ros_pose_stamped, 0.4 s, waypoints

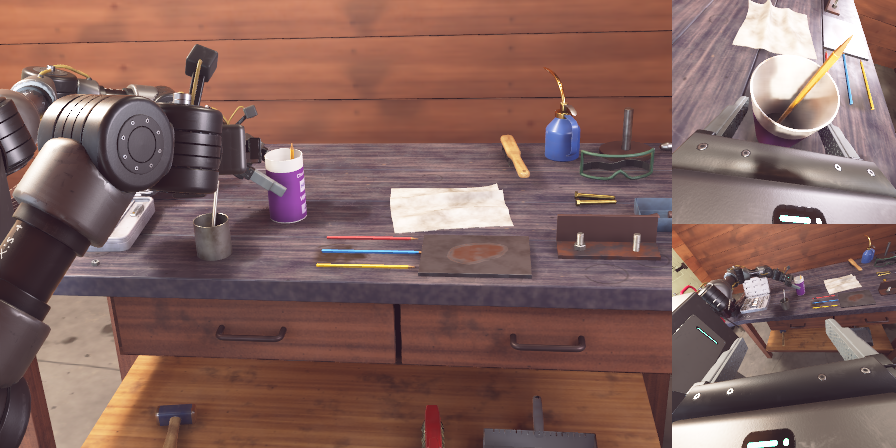R 482 -41 1271, -24 90 -35, 97 24 -5, 110. L 377 801 900, 82 0 -57, 1 -100 0, 94. Camera 796 -956 1609, -16 90 -41, 99 15 -6
right_pose: {position: {x: 0.4816, y: -0.0409, z: 1.2707}, orientation: {x: -0.518, y: -0.638, z: -0.333, w: 0.462}}
right_gripper: {position: 0.1100}
left_pose: {position: {x: 0.3772, y: 0.8005, z: 0.8998}, orientation: {x: 0.885, y: 0.004, z: 0.465, w: 0.000}}
left_gripper: {position: 0.0940}

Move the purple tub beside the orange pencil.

right_pose: {position: {x: 0.4815, y: -0.0408, z: 1.2708}, orientation: {x: -0.518, y: -0.638, z: -0.333, w: 0.462}}
left_pose: {position: {x: 0.3764, y: 0.8005, z: 0.9005}, orientation: {x: 0.885, y: 0.004, z: 0.465, w: 0.000}}
left_gripper: {position: 0.0710}
